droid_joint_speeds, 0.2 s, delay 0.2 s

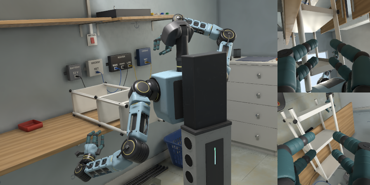R joints 155 43 -113 96 -11 78 148, 336 -45 1221, -9 68 -72, 10 73 68, 29, tips 18 -22 131, 19 23 131, -19 23 131, -19 -22 131. L joints -42 22 36 88 -18 92 -108, 269 405 827, 66 -58 47, -26 42 87, 19, tips 19 18 131, 19 -17 131, -19 -18 131, -19 18 131. Torso joints 575. Base. Camera -992 760 1346, 87 -43 -23, -45 -89 -8

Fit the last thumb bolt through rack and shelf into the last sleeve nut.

[0.00, 0.00, 0.00, 0.00, 0.00, 0.00, 0.00, 0.74, 0.000, 0.000, 0.000, 0.000, 0.000, 0.000, 0.000, 0.000, 0.000, 0.000, 0.000, 0.000, 0.01, 0.00, 0.00, -0.01, 0.00, 0.00, 0.00, 0.82, 0.000, 0.000, 0.000, 0.000, 0.000, 0.000, 0.000, 0.000, 0.000, 0.000, 0.000, 0.000, -0.001, 0.000, 0.000, 0.00]
